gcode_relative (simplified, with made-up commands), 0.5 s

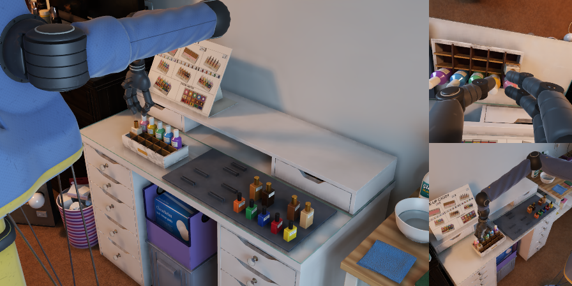R 744 151 182, 4 6 -100, 9 99 7, 16, tips 0 -20 177, 15 19 178, -15 19 178. Base. Camera -638 -1132 1136, 71 48 -51, 55 -83 -1

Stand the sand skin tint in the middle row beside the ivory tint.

G91 G1 X-26.9 Y-113.8 Z19.7 A-0.1 B0.0 C12.5 S16.6
